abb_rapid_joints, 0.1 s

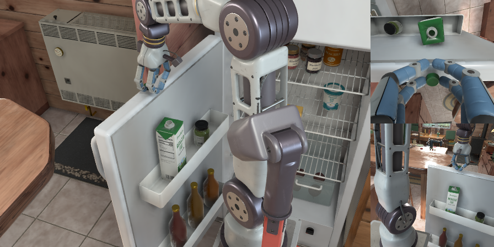R joints 33 -1 110 3 63 -114, 644 -226 1207, 15 -3 -99, 18 98 -1, 3, tips 18 -12 144, 18 8 143, -18 19 146, -18 -19 146. Torso joints 436. Base. Camera 150 640 1852, 33 -71 -62, -92 -38 -6
MoveAbsJ [32.9,-1.0,110.1,3.4,62.8,-114.2], vmax, fine, tool0;
g_MoveTo 3.3;
Set_thumb [18.4,-11.6,143.7];
Set_index [18.4,7.7,142.5];
Set_middle [-18.4,19.3,146.1];
Set_ring [-18.4,-18.7,146.3];
Set_torso [436.1];
Set_base [0.0,0.0,0.0];

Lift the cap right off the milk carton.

MoveAbsJ [32.6,0.0,111.1,3.6,60.5,-114.0], vmax, fine, tool0;
g_MoveTo 3.1;
Set_thumb [18.4,-11.9,143.4];
Set_index [18.4,8.3,142.5];
Set_middle [-18.4,7.4,142.0];
Set_ring [-18.4,-5.8,142.0];
Set_base [0.1,0.2,0.0];
